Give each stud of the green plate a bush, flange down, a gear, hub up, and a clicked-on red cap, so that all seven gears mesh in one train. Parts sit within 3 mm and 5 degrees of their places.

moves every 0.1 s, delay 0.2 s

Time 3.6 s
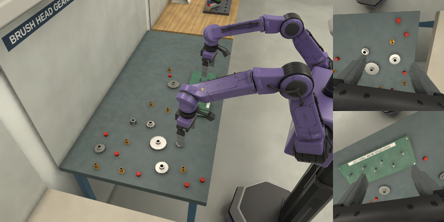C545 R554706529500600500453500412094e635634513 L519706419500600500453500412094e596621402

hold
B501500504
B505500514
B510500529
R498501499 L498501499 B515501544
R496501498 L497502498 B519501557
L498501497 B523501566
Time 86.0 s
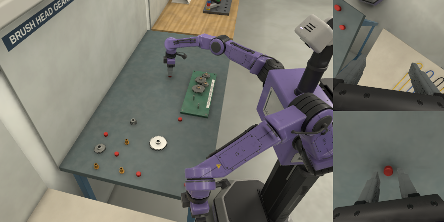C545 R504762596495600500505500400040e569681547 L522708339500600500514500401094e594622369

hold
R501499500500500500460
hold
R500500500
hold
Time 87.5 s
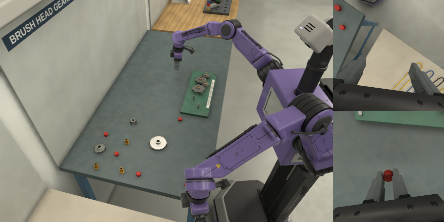C545 R520745594493600500498500400021e584652551 L522708339500600500514500401094e594622369

R561496492500508499500e531464490
R562499492499507499500e522468483
R561501492499507499500e513471478
R559506493499507499500e505477477
R553512494500507499500e498484481
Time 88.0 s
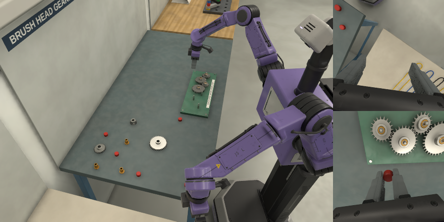C545 R545743591494600501488500401021e596638547 L522708339500600500514500401094e594622369

R538517496500505499500e493495490
R522519498e493502498
R508514500
hold
R500501500
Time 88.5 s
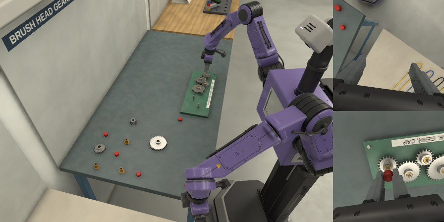C545 R563750589495600501480500402021e596632541 L522708339500600500514500401094e594623369

hold
hold
hold
R500503500
R499506500
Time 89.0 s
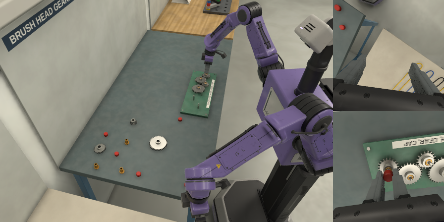C545 R563750589495600501480500402021e596633541 L522708339500600500514500401094e594623369

R500509499
R500510500
R500510500
R500511500
R500507500
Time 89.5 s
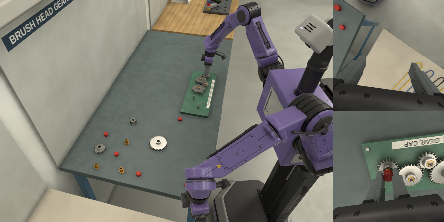C545 R563753589495600501480500402021e595634543 L522708339500600500514500401094e594623369

hold
R500502500
R500498500
R500497500
hold
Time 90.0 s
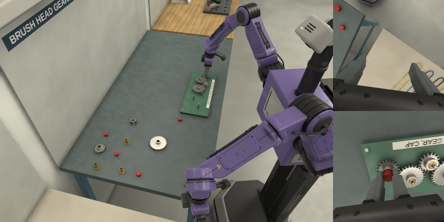C545 R563754589495600501480500402021e595635543 L522708339500600500514500401094e594623369

hold
R501499499
hold
hold
hold
R500499500500500500500
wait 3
R500499500500500500519
hold
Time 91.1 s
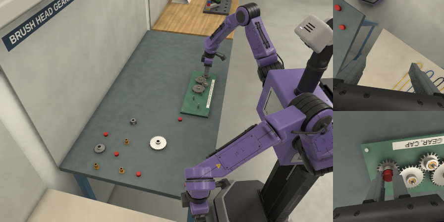C545 R563754589495600501480500402021e595634543 L522708339500600500514500401094e594623369

R501500499
Re505500503
Re513501508
R500500500e520502512
Re522503514
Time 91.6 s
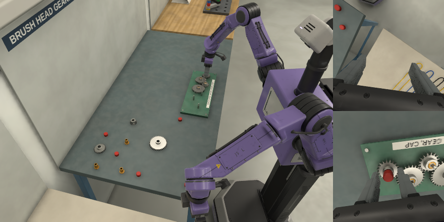C545 R563754589495600501480500402040e597634544 L522708339500600500514500401094e594623369

Re523503514
R500493499
R499482496
R496476483500498500500
R493477464500495500500
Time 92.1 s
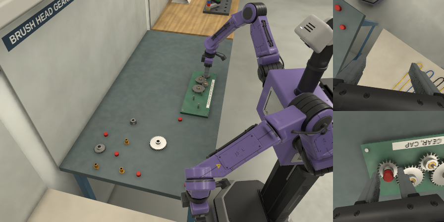C545 R563753589495600501480500402040e605634548 L522708340500600500514500401094e594622369

R491485447500492499500
R489492439500491499500
R489498437500490499500
R489500436499490499500
R489500436499490499500
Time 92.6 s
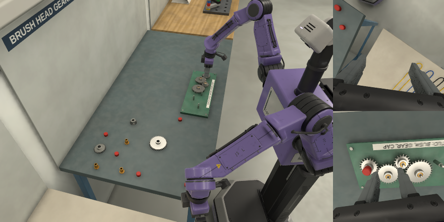C545 R560745572495600501488501401040e605626538 L522708339500600500514500401094e594622369

R490500436499491500500
R490500436499490500500
R490500435499490500500
R490500435499490499500
R490501435499490499500
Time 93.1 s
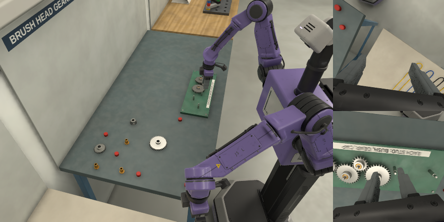C545 R555745541496600500505501400040e600620521 L522708339500600500514500401094e594622369

R490501435499490500500
R490500435499491500500
R490499435499491500500
R491500435499490500500
R491500435499490500500
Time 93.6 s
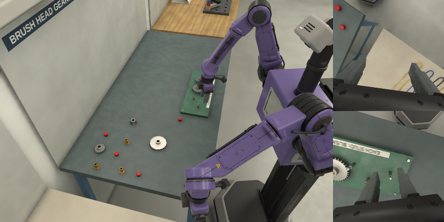C545 R551745511497600500520501402040e595618506 L522708339500600500514500401094e594622369

R491500435499490500500
R491500435499490499500
R492500434499490499500
R492499434499490500500
R492500434499490500500
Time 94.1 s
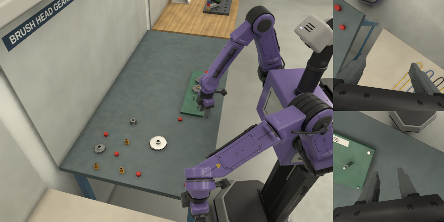C545 R547745482498600501535501406040e592620491 L522708339500600500514500401094e594622369

R492500434499490500500
R492500434499490499500e488512478
R492499434498491499500e483514486
R493499434498491499500e478516492
R493500435499490500500e475519492
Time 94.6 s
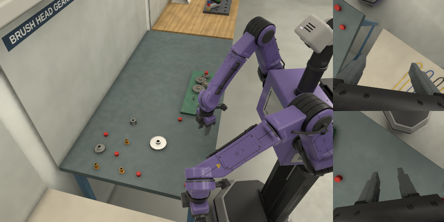C545 R544745456499600501548501412040e590623479 L522708339500600500514500401094e594622369

R493500435499490500500e473523491
R493501435499490500500e472528489
R494503435499491500500e471533487
R494509437500491500500e470539484
R495516441500492500500e471546481
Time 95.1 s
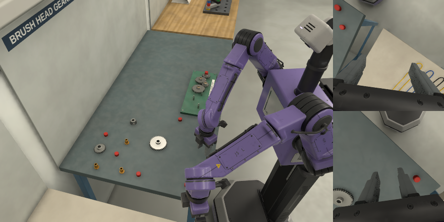C545 R541745423500600500562500421040e576636473 L522708339500600500514500401094e594623369

R495521454499493500500e475545484
R497524471e481537490
R498519486499498501500e488524496
hold
R500503499
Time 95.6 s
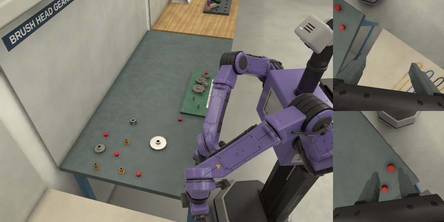C545 R539753402501600501570500428040e566654467 L522708339500600500514500401094e594622369

hold
hold
R500502500
R500510501e495508501
R500519501e490517502
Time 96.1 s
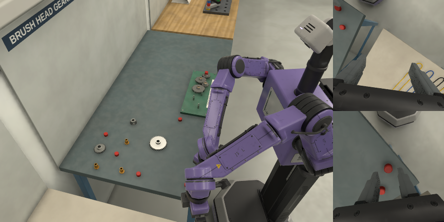C545 R539755401500600500570500428040e565654467 L522708339500600500514500401094e594623369

R500525501e488522504
R500525501e489522503
R500517501
hold
R500501500
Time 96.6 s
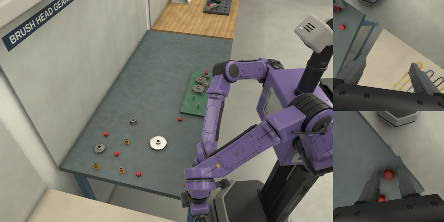C545 R539765401500600500570500428040e561663468 L522708339500600500514500401094e594622369

R501500500500499500460
hold
R500500500
hold
R500498500
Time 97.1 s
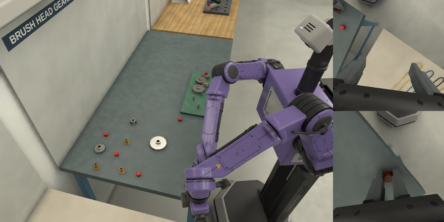C545 R539765401500600500570500429021e561663468 L522708339500600500514500401094e594622369

R500488501e498496508
R501476505500501500500e496491516
R501463516500502500500e497479527
R503458529500503500500
R503459543500503500500
R505466554500504499500
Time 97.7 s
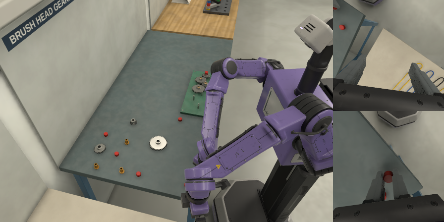C545 R539756405499600500569500428021e560656476 L522708339500600500514500401094e594623369

R506476561501505499500
R506485565501505499500
R506493566501505499500
R506497567501505499500
R506500567501506499500e516488552
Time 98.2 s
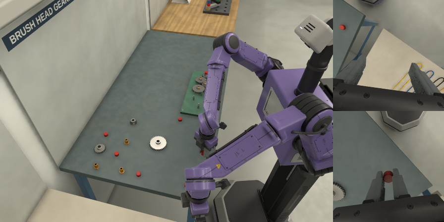C545 R541743430499600499564500423021e565641499 L522708339500600500514500401094e594623369

R505500568501506499500e518492553
R506501568501506500500e521495554
R506500568501505500500e526497553
R506501567501505500500e529501552
R506500567501506499500e532509556
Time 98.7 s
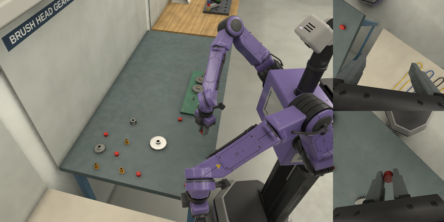C545 R544743460499600499557500418021e574637524 L522708339500600500514500401094e594622369

R506500567501506499500e536514556
R507500567501506499500e541517554
R506501567501505500500e545518548
R507501564501505500500e546520542
R505501548e535515528
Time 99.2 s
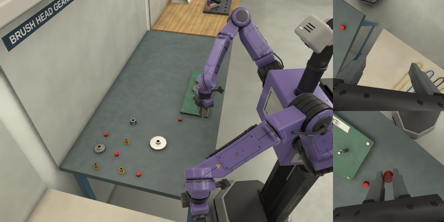C545 R546743491500600499550499413021e592643550 L522708339500600500514500401094e594623369

R504501530502503499500e521509515
R502501518
R501500514
R502500512500501499500e511512511
R504500511e514548527
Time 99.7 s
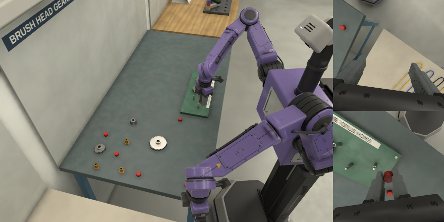C545 R548743508500600500546500411021e603649558 L522708339500600500514500401094e594623369

R503500513e520591539
R500500515500501500500e521609533
R499501516501502500500e517598515
R500501518e516584503
R502501532502503500500e524573495
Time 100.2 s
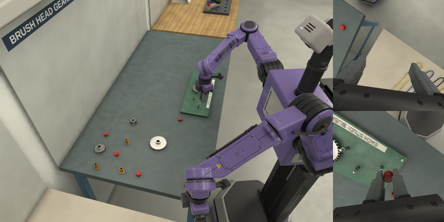C545 R548743514500600498545498411021e611684570 L522708340500600500514500401094e594623369

R505500550501504500500e536555493
R507501564501506500500e540533494
R508501569502506500500
R507501569502506499500
R506500568501506499500
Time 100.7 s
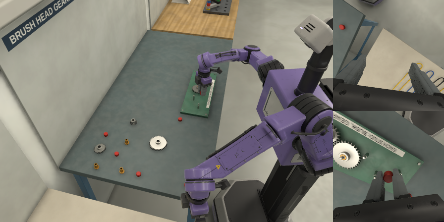C545 R550743533499600498540499408021e625708568 L522708339500600500514500401094e594623369

R506500567501505499500
R506501566501505500500
R506505565501505500500
R506511560501505500500
R504518544501504500500e503505497
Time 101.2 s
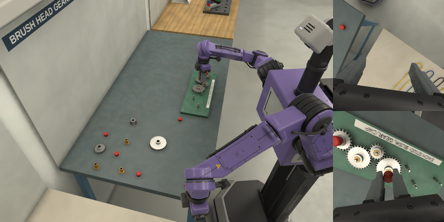C545 R552743563500600499532499405021e633713565 L522708339500600500514500401094e594623369

R502521526e503505497
R501515511e503501499
R500507504501500500500e501501499
hold
hold
